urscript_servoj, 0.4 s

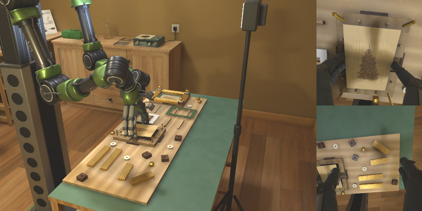R joints 17 14 105 45 -112 96, 546 -287 1036, 14 -2 -99, -10 -99 0, 126, tips 0 -75 146, 12 74 147, -12 74 147. L joints -29 7 86 33 -74 107, 471 -49 869, 10 3 -99, -9 -99 -4, 98, tips 0 57 146, 12 -58 147, -12 -58 147. Torso joints 741. Camera 888 -1212 1572, -25 87 -43, 96 27 -1
servoj([0.3003, 0.2428, 1.8284, 0.7779, -1.9623, 1.6710]) # right
rq_move(0) # right
set_thumb([0.000, -0.075, 0.146]) # right
set_index([0.012, 0.074, 0.147]) # right
set_middle([-0.012, 0.074, 0.147]) # right
servoj([-0.5045, 0.1191, 1.5023, 0.5823, -1.2948, 1.8740]) # left
rq_move(56) # left
set_thumb([0.000, 0.057, 0.146]) # left
set_index([0.012, -0.058, 0.147]) # left
set_middle([-0.012, -0.058, 0.147]) # left
set_torso([0.741])

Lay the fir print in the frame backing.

servoj([-0.5065, 0.1179, 1.4796, 0.5872, -1.2750, 1.8629]) # left
rq_move(87) # left
set_thumb([0.000, 0.051, 0.146]) # left
set_index([0.012, -0.053, 0.148]) # left
set_middle([-0.012, -0.053, 0.148]) # left
